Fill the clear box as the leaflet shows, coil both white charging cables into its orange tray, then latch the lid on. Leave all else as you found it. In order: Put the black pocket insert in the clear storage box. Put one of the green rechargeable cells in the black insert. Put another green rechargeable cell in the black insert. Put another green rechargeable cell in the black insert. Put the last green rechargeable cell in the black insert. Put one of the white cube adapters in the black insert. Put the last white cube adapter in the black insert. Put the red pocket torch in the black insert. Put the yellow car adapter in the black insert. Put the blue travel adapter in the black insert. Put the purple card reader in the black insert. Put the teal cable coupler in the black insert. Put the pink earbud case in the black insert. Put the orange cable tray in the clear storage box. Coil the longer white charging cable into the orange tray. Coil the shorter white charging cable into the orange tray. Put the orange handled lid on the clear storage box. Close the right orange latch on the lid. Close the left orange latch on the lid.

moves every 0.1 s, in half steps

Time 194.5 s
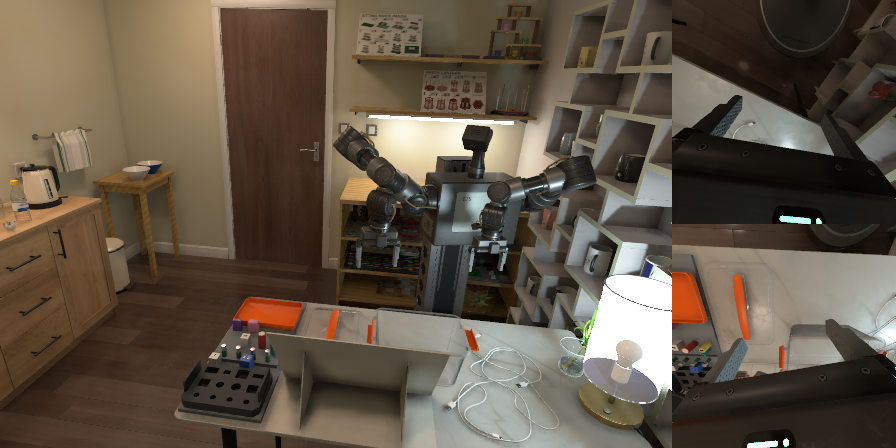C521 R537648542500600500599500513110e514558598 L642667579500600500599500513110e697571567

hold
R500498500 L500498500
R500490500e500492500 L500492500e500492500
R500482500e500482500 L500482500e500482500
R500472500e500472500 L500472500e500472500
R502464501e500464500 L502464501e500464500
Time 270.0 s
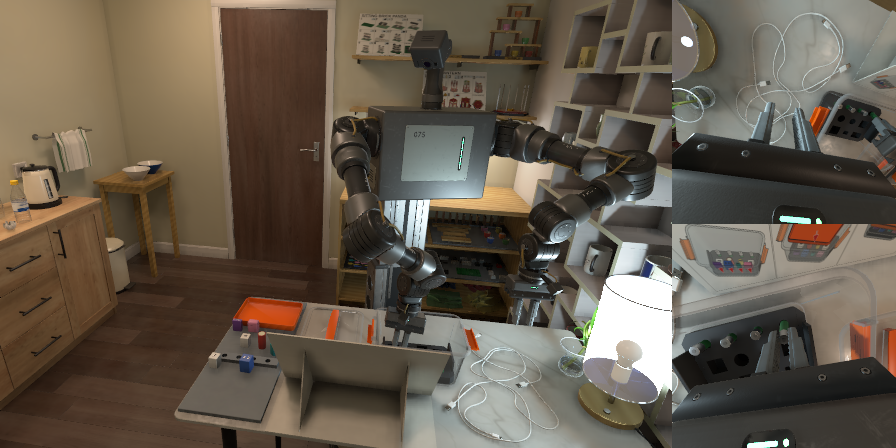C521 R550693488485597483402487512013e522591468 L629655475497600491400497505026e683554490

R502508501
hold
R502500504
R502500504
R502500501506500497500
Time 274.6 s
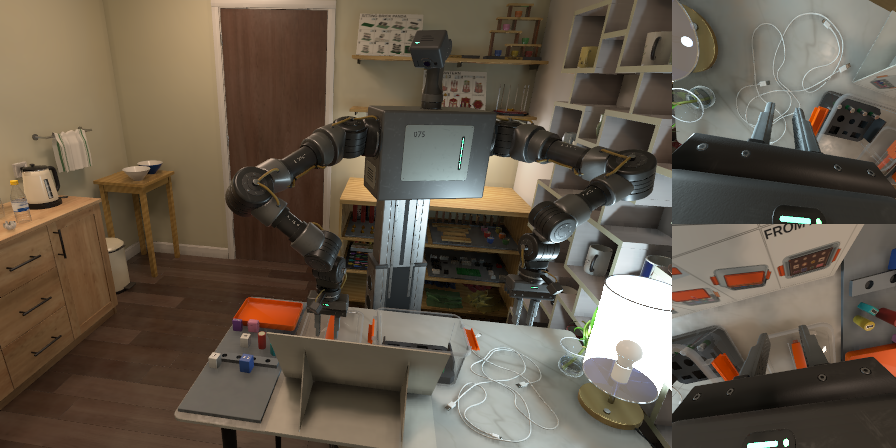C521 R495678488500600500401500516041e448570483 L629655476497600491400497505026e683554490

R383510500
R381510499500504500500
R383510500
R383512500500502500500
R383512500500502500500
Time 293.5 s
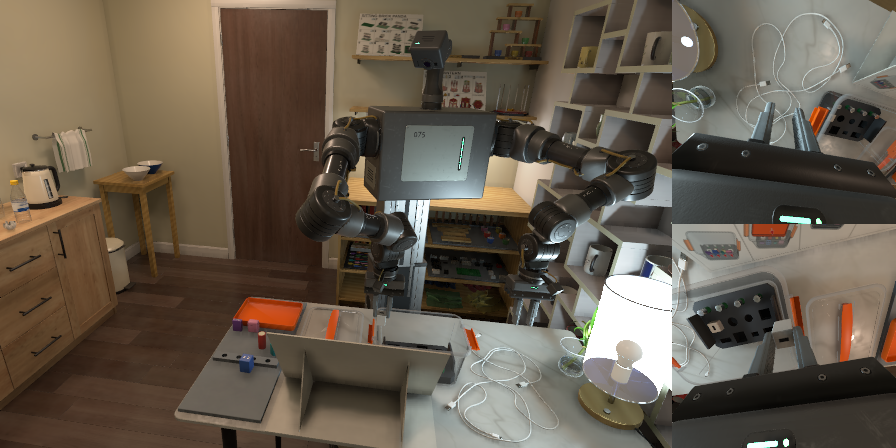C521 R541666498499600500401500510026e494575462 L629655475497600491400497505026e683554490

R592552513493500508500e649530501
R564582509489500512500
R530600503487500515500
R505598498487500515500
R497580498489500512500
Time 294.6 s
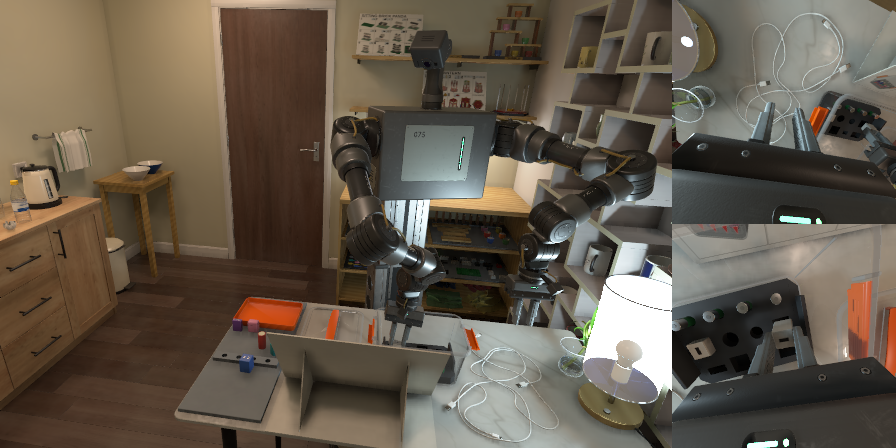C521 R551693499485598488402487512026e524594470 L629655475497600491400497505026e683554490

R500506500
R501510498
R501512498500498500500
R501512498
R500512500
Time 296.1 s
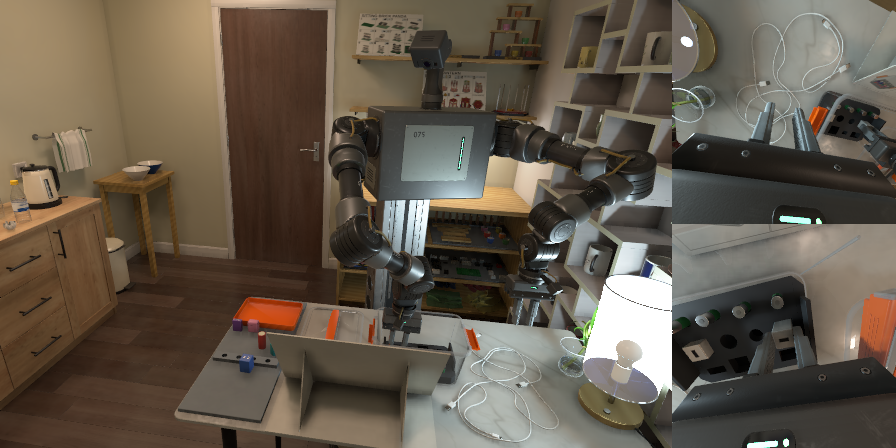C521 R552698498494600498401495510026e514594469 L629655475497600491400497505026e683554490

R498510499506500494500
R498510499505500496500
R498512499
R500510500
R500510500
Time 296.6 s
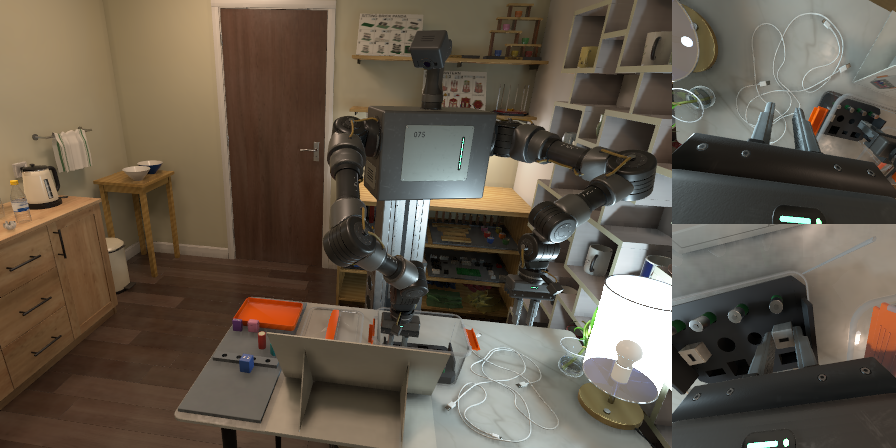C521 R551700498497600501401497510026e510595470 L629655475497600491400497505026e683554490

R500510500
R500508500
hold
hold
R500502500500500500510
R500502500500500500506
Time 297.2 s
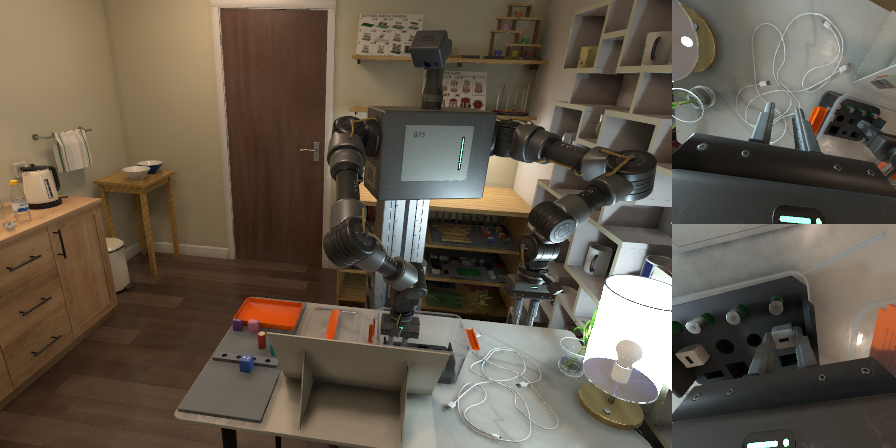C521 R551701498497600500401497510026e510596470 L629655476497600491400497505026e683554490

hold
hold
R499490502
R499464502e502476485
R500436500499500497500e498458476
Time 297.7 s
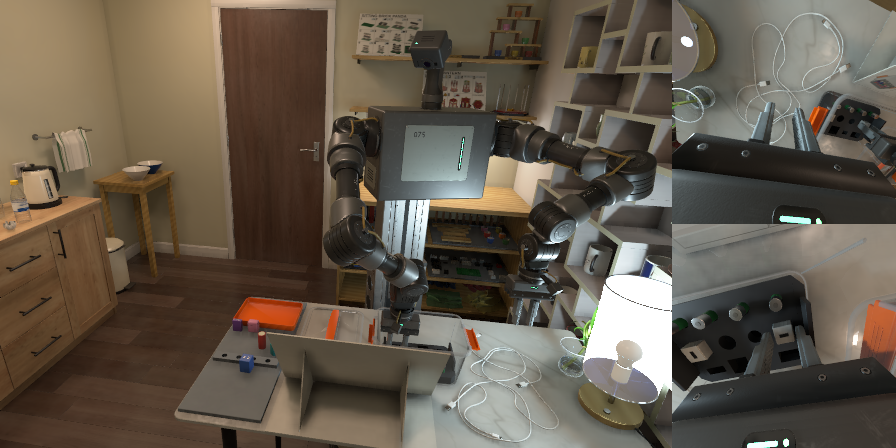C521 R551697498497600500401497510032e510595469 L629655475497600491400497505026e683554490

R500408500e497442469
R488396500499502497500e486434467
R463400504501504498500e466436471
R432424507501506498507e436446480
R406460511501508498500
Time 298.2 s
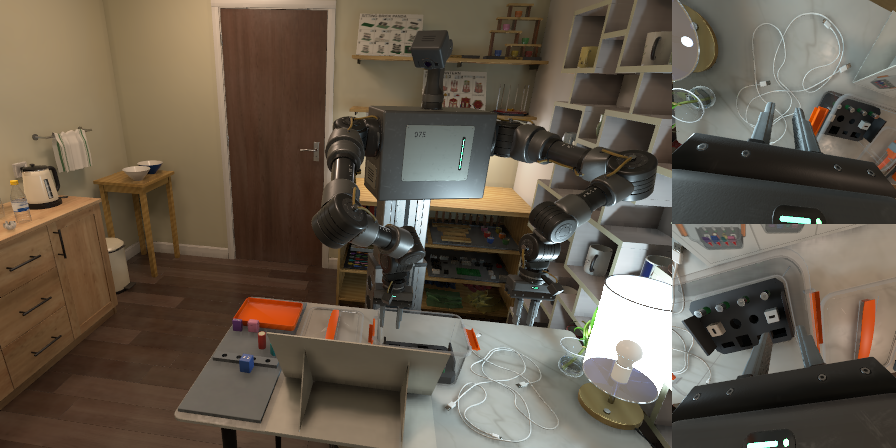C521 R543675499500600500401500513039e503580462 L629655476496600491400497505026e683554490

R387492512500508500500
R381510515502510501500
R382514514500510500500e339514561
R381514515500510500500
R382514514500510500500
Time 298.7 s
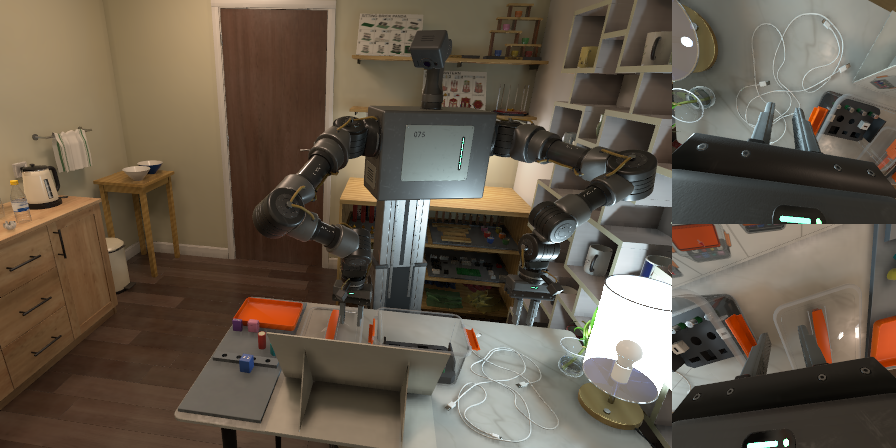C521 R513677502500600500402500521039e467580473 L629655475497600491400497505026e683554490

R384514515500510500500
R384514515500510500500
R385514513500510500500
R383516512500508500500
R385514513498508499500
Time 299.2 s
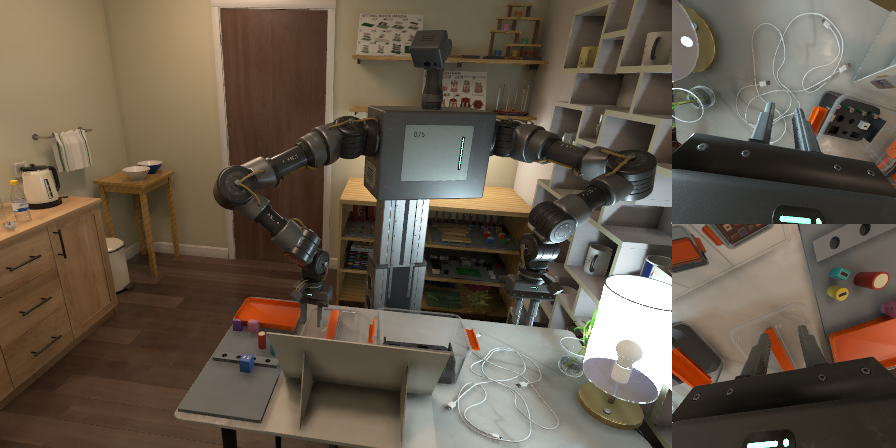C521 R483681506499600500404499529039e436572498 L629655475497600491400497505026e683554490

R384514515498510499500
R384514515498510499500
R383514512500510500500
R386514511500510500500
R400518510500508500500
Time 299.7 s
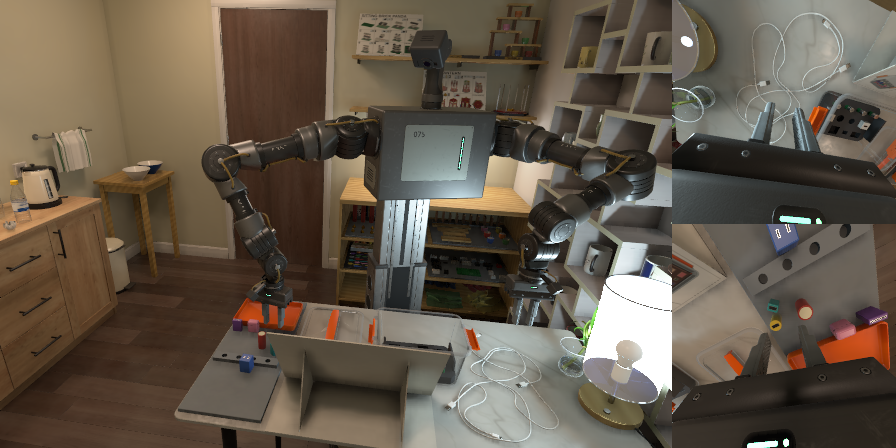C521 R454685509500600500407500538039e422562519 L629655476497600491400497505026e683554490

R433528508
R466532504500502500500
R487522502
R497508501
R500500500
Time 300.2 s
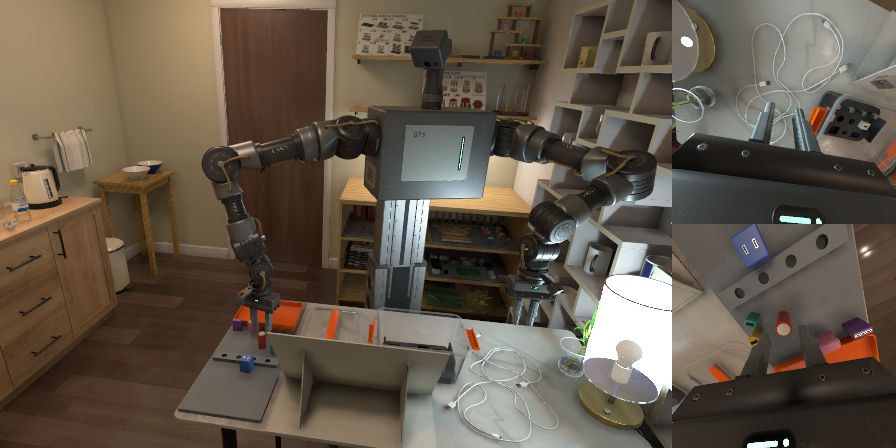C521 R447690510500600500408500539039e422563520 L629655475497600491400497505026e683554490

hold
hold
hold
R501514498
R501526498
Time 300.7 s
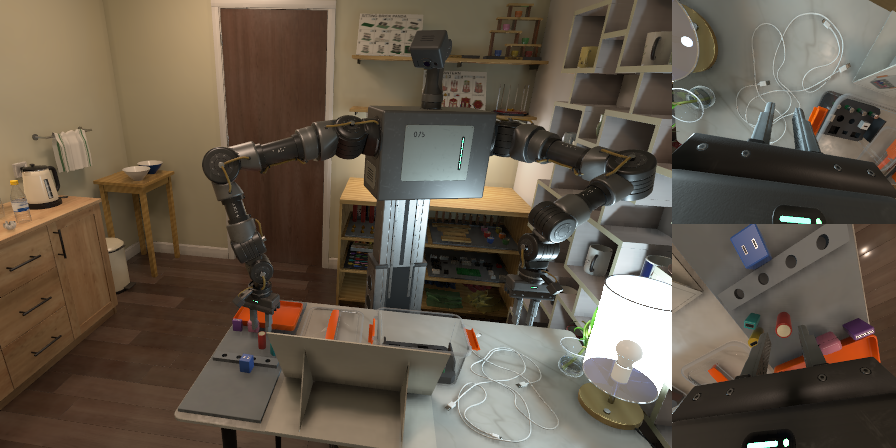C521 R447692510500600500408500539039e422563520 L629655476497600491400497505026e683554490

R502530501
R502526501
R500518500
hold
hold
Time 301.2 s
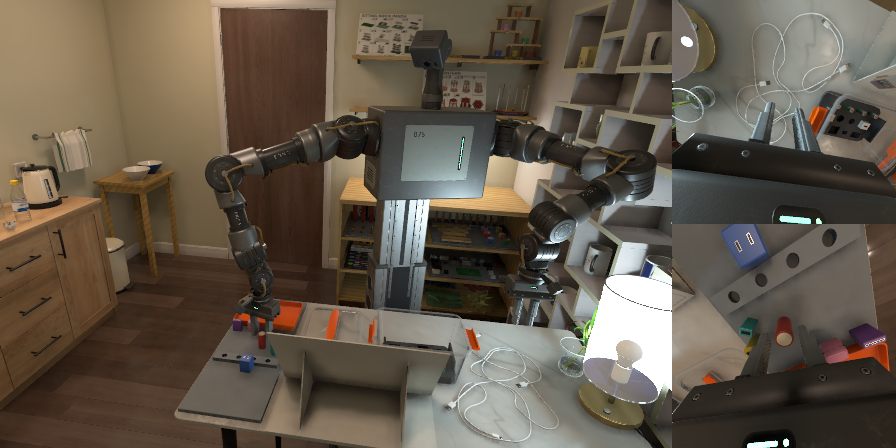C521 R447696510500600500408500539039e424568517 L629655475497600491400497505026e683554490

hold
hold
R500500500500500500461
hold
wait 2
R502496501
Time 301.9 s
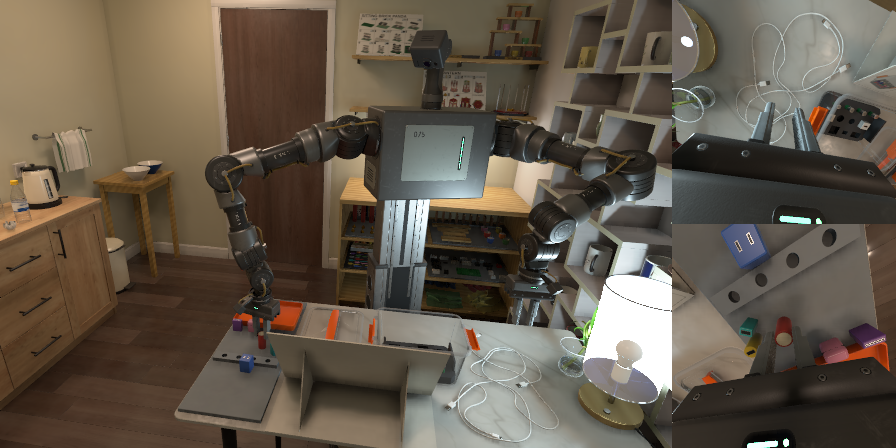C521 R447696510500600500408500539024e424568517 L629655475497600491400497505026e683554490

R502476501
R505450498
R522424494
R543410490500498500500
R567420483500496500500
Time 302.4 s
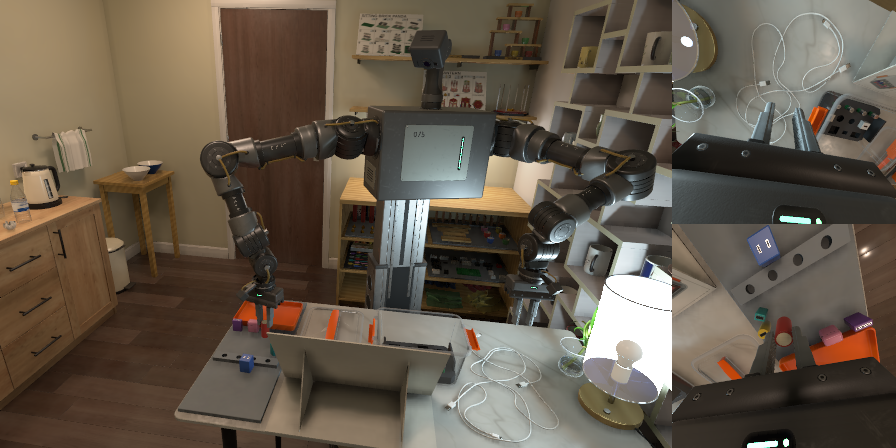C521 R451682509500600500408500538024e420559522 L629655476497600491400497505026e683554490

R586438478500494500500
R599456471500492500500
R605466470500492500500e533526425
R608472472502492501500
R608472472502492501500
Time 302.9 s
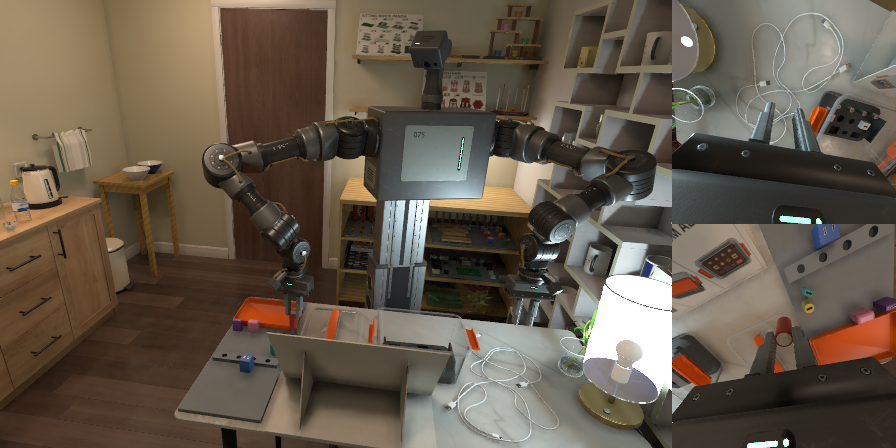C521 R475671502500600499405500533024e426562509 L629655475497600491400497505026e683554490

R611474475500492500500
R610474477500492500500
R612478481500492500500
R610480484502492501500
R613484488500494500500e633516396
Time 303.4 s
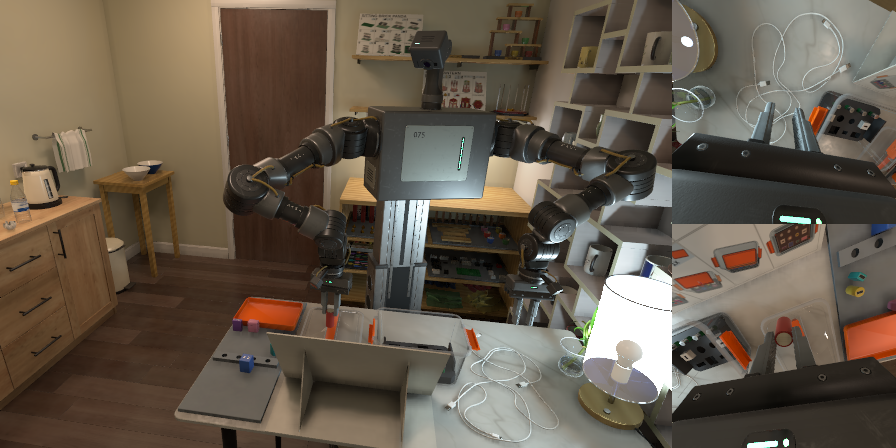C521 R503665497500600500403500526024e449571482 L629655475497600491400497505026e683554490

R613484491500494500500
R613488495500492500500
R616490499500492500500e657492426
R615494503500492500500e661486439
R613496504500492500500e652488460
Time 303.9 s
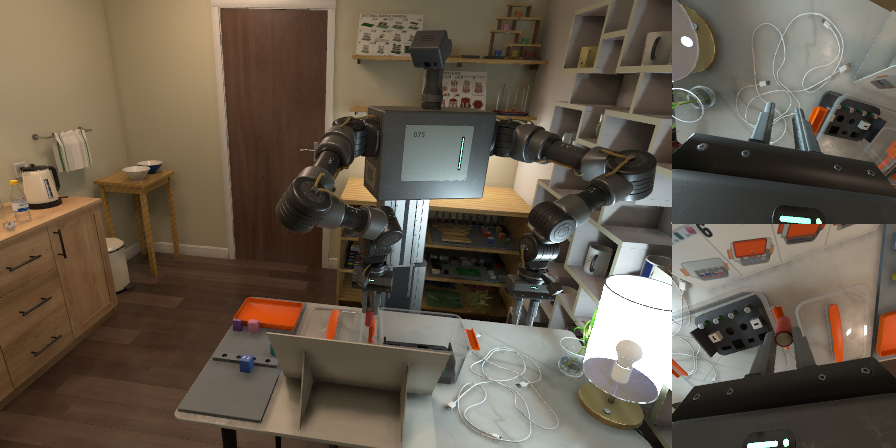C521 R532662495500600500402500520024e487570462 L629655475497600491400497505026e683554490

R614498510502492501500e651484473
R611500510500492500500e643484487
R611510510497492501500e631502501
R608524508496494500500e616520515
R595548508491494500500e604540527
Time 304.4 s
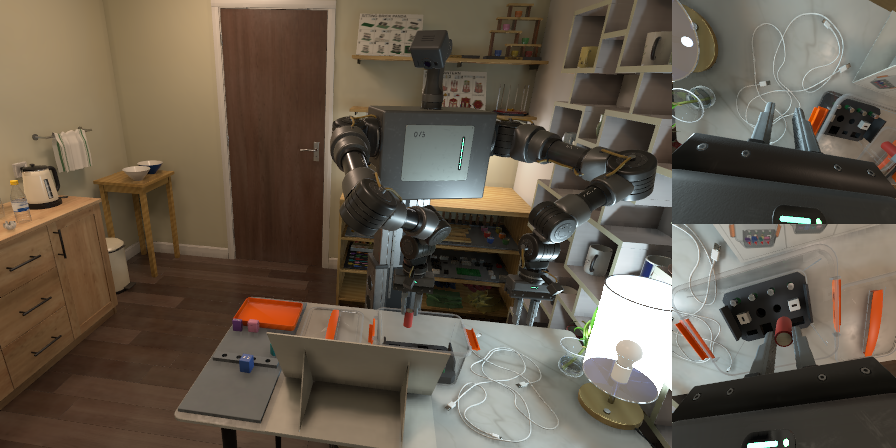C521 R561664497499600499401499513024e522570460 L629655476497600491400497505026e683554490

R579570503486494501500e592554536
R555590501481496501500e570570542
R536596497479498500500e544582548
R515582497482498499500e518574540
R502560497487500499500
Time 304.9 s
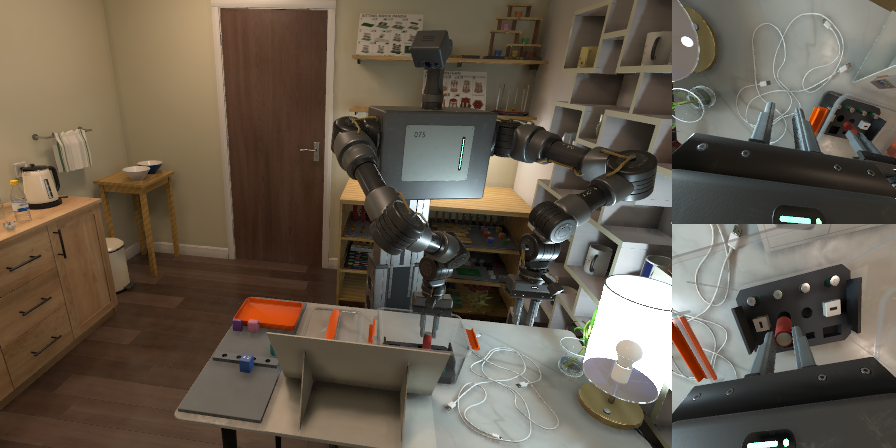C521 R574685497498599485401499510024e538587470 L629655476496600491400497505026e683554490

R497534498491500500500
R496514500
R498502499
hold
hold
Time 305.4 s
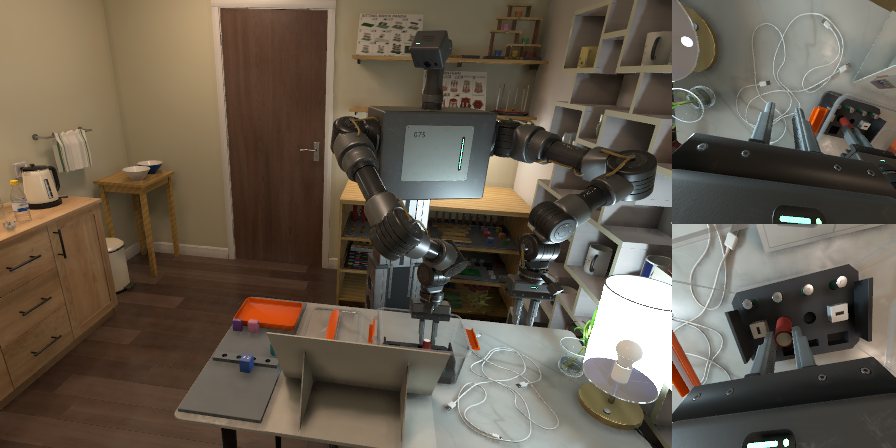C521 R574689497498598481401500510024e538591472 L629655475497600491400497505026e683554490

hold
R500502500
R502508501
R502512501
R502512501
R499510502
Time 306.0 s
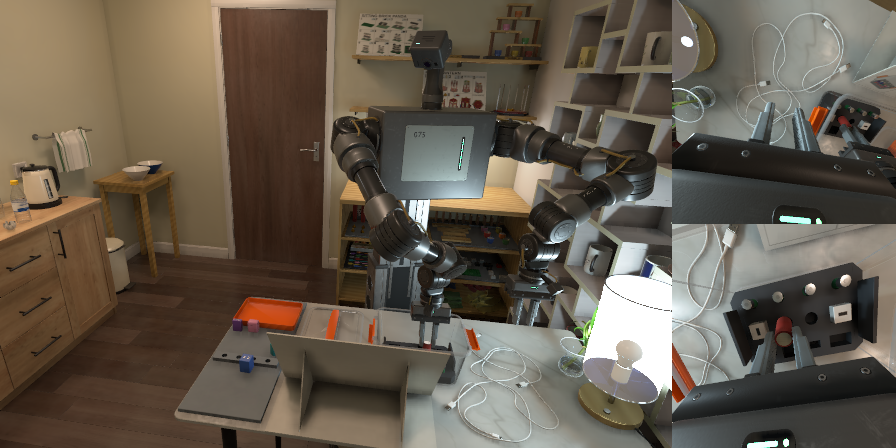C521 R574691497498598481401500510024e538592472 L629655475497600491400497505026e683554490

R499512502
R499508502
R501504503
R500500504
R500500504
